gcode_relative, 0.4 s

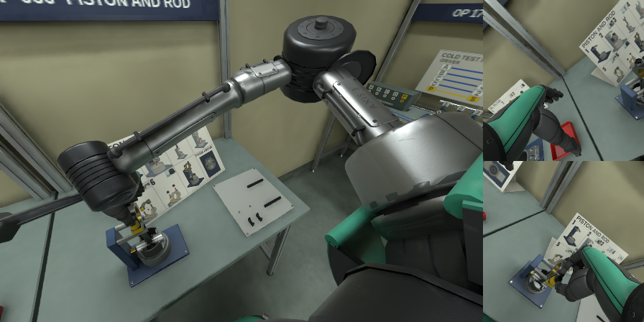R 400 37 239, 0 -1 -100, 99 14 0, 9, tips 15 30 124, 16 63 125, 7 45 64, -10 42 57, -22 40 52. L 401 270 312, 0 0 -100, -100 0 0, 96, tips 15 12 123, 21 -106 124, 4 -106 125, -13 -107 122, -28 -104 102. Base. Camera 88 -47 582, 63 -42 -65, -54 -84 2

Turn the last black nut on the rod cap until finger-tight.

T1 G91 G1 X-0.6 Y0.2 Z-1.3 A0.1 B0.7 C39.9 S8.6
T1 M100 (middle) -0.9 -2.1 7.5
T1 M100 (ring) 0.2 -3.1 6.2
T1 M100 (little) -0.6 -0.2 3.5
